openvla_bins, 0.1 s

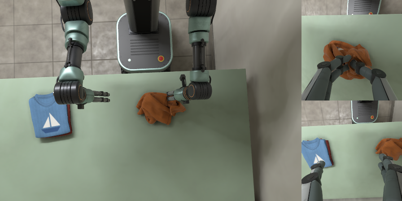R -247 -9 949, -1 6 100, 100 -5 1, 126, tips 0 -75 146, 12 74 147, -12 74 147. L 107 -19 1115, -33 8 94, 94 -7 33, 0, tips 0 4 142, 12 -8 145, -12 -9 145. Base. Camera 1215, 1 -6 -100

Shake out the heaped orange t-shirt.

128 128 128 128 128 128 255 128 128 128 128 128 128 128 128 128 127 128 122 131 124 119 0 128 128 128 128 128 128 128 128 128 128 128 128
